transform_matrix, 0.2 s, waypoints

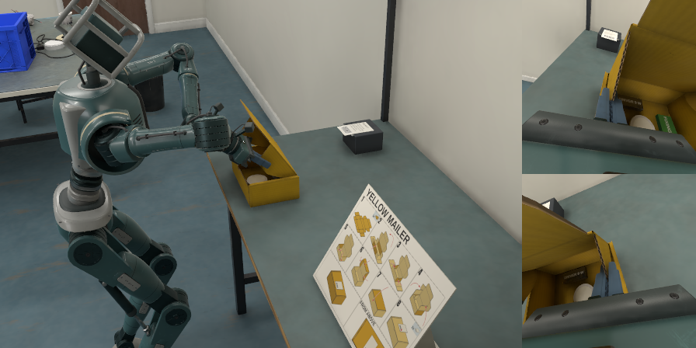R 494 -168 142, 77 -6 -64, -13 -99 -6, 2. L 500 54 120, 91 -3 -41, -2 -100 1, 2. Base. Camera 6 -1777 1090, 24 83 -51, 95 -30 -4
right matrix: 0.629 -0.126 0.767 0.494 -0.127 -0.990 -0.059 -0.168 0.767 -0.060 -0.638 0.142; gripper: 0.002
left matrix: 0.407 -0.023 0.913 0.500 0.001 -1.000 -0.026 0.054 0.913 0.012 -0.407 0.120; gripper: 0.002
base: 0.000 0.000 0.000

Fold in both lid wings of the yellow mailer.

right matrix: 0.635 -0.121 0.763 0.494 -0.128 -0.991 -0.051 -0.168 0.762 -0.065 -0.645 0.142; gripper: 0.000
left matrix: 0.417 -0.029 0.909 0.500 -0.007 -1.000 -0.028 0.056 0.909 0.005 -0.417 0.121; gripper: 0.000
base: 0.000 0.000 -0.001
